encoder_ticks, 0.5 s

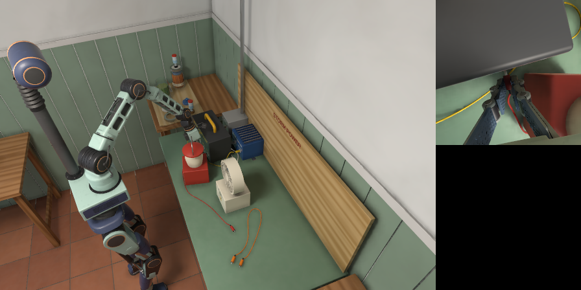R joints -28 54 -14 93 -14 31 40, 585 85 867, 17 -28 -94, -15 -95 26, 12. Torso joints 435. Base. Camera 40 -1100 2149, 35 64 -69, 85 -53 -5
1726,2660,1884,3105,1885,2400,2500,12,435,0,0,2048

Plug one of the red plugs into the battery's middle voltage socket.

1747,2687,1892,3050,1886,2423,2480,0,435,0,0,2048
